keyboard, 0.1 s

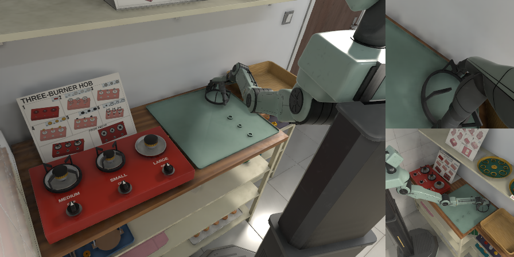R 219 881 1328, -1 100 1, -52 -2 85, 115, tips 20 -23 142, 28 135 144, 6 136 145, -16 130 143. Base. Camera 909, 6 65 76, 100 -9 0

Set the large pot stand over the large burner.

> r1 s1 x1
